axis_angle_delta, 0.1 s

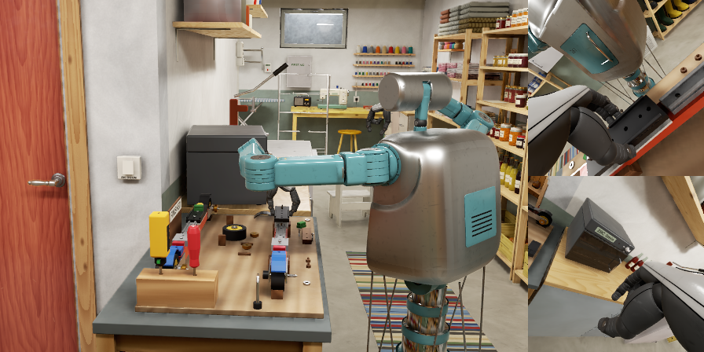R 459 -308 1217, 17 5 -98, 95 26 18, 21, tips 15 22 125, 15 72 126, 6 44 74. L 409 244 998, -1 0 -100, 71 71 0, 42, tips 16 -17 125, 24 -74 125, 6 -74 125. Base. Camera -854 1476 1495, 72 -66 -21, -67 -74 1

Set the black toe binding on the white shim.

right position: 0.0 0.0 0.0; gripper: 2.2; thumb: 0.0 0.0 0.0; index: 0.0 0.0 0.0; middle: 0.0 0.0 0.0
left position: 0.0 0.0 -0.1; rotation: 0.09 -0.17 -0.98 0.2; gripper: 2.7; thumb: 0.2 -2.8 -0.7; index: -0.1 1.5 -0.3; middle: 0.0 1.3 -0.4
base: 0.0 0.0 0.0
